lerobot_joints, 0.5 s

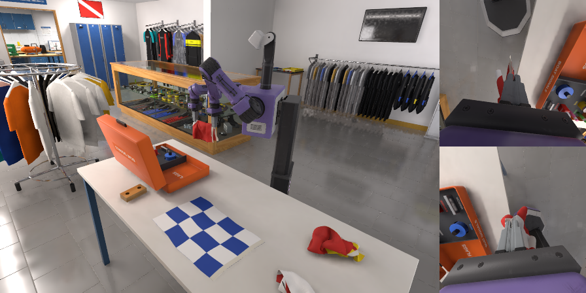R joints 88 22 94 82 -55 -114 -61, 541 -53 224, 0 1 -100, -37 -93 -1, 2. L joints 136 8 52 115 -33 -62 71, 370 -1 224, 0 0 -100, 36 93 0, 3. Torso joints 827. Base. Camera -254 1438 776, 34 -85 -41, -92 -38 2
{"right_j1.pos": 88.0, "right_j2.pos": 22.1, "right_j3.pos": 94.2, "right_j4.pos": 82.2, "right_j5.pos": -54.7, "right_j6.pos": -113.7, "right_j7.pos": -61.1, "right_grip.pos": 2, "left_j1.pos": 136.4, "left_j2.pos": 8.1, "left_j3.pos": 52.4, "left_j4.pos": 114.5, "left_j5.pos": -33.2, "left_j6.pos": -61.6, "left_j7.pos": 71.5, "left_grip.pos": 3, "t1.pos": 827.0, "forward.pos": 0.0, "left.pos": 0.0, "turn_left.pos": 0.0}

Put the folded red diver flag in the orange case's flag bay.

{"right_j1.pos": 88.2, "right_j2.pos": 21.6, "right_j3.pos": 94.2, "right_j4.pos": 81.7, "right_j5.pos": -54.4, "right_j6.pos": -113.8, "right_j7.pos": -61.1, "right_grip.pos": 3, "left_j1.pos": 136.2, "left_j2.pos": 8.8, "left_j3.pos": 52.6, "left_j4.pos": 114.4, "left_j5.pos": -33.2, "left_j6.pos": -62.3, "left_j7.pos": 71.5, "left_grip.pos": 3, "t1.pos": 825.0, "forward.pos": 4.3, "left.pos": 0.4, "turn_left.pos": 14.2}
